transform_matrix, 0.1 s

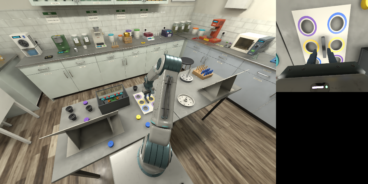R 528 -241 921, 0 0 -100, 1 100 0, 35. Base. Camera -3 116 1623, 64 -30 -71, -42 -91 0
matrix: -1.000 0.006 -0.003 0.528 0.006 1.000 -0.003 -0.241 0.003 -0.003 -1.000 0.921; gripper: 0.035
base: 0.000 0.000 0.000

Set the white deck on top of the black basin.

matrix: -1.000 0.007 -0.004 0.529 0.007 1.000 -0.002 -0.238 0.004 -0.002 -1.000 0.917
